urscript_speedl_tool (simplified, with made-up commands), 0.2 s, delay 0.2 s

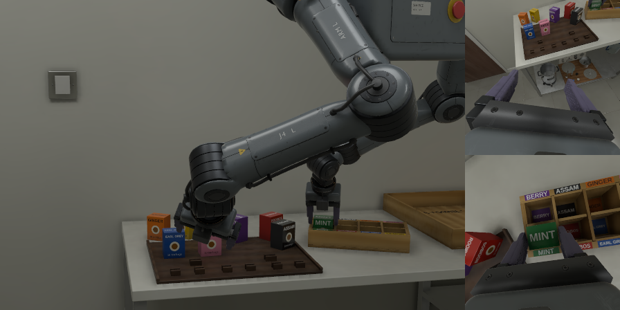R 266 491 1828, 10 86 51, 98 0 -19, 62. L -50 369 1257, -8 56 83, 95 30 -11, 94. Base. Camera 568, 0 17 99, 100 -1 0

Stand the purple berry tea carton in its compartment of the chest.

right: speedl(in_tool([0.060, -0.001, -0.098, -0.01, -0.03, -0.05]), a=5)
right: rq_move(87)
left: speedl(in_tool([0.000, 0.000, 0.000, 0.00, 0.00, 0.00]), a=5)
left: rq_move(0)
set_base([0.000, 0.000, 0.00])
